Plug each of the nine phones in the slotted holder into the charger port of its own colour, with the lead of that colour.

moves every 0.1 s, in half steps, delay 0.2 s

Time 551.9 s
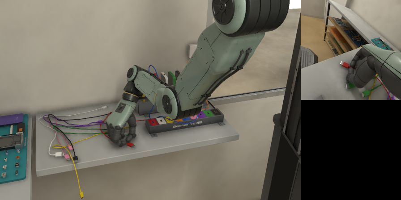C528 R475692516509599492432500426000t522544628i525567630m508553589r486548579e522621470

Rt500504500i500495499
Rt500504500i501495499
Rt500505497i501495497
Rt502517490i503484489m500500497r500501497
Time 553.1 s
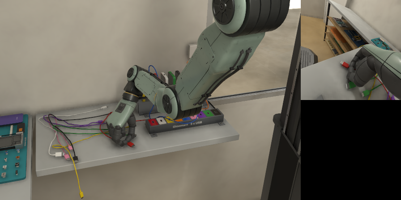C528 R475692517509599492432500426000t523548628i525562630m508552582r486549573e522621471

Rr500501497
Rm500501498
R500494497r500501498
R500486497m500502498
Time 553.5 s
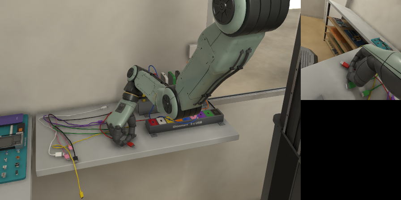C528 R475692516509599492432500426000t523548628i525562631m509552578r486550569e522621471

R500474500i507473477r500501499
R500468500t505528480i507474479
R500480500t504525483i506477482m500501498r500501498
R500494500t503521487i505480486r500501498
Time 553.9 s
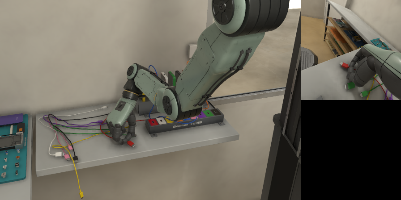C528 R475689516509599492432500426000t523548629i525562631m508554576r486551568e523622470

Rt503517490i504483489m500501498r500501498
Rt502515491i503486490
Rm500499501r500500501
hold
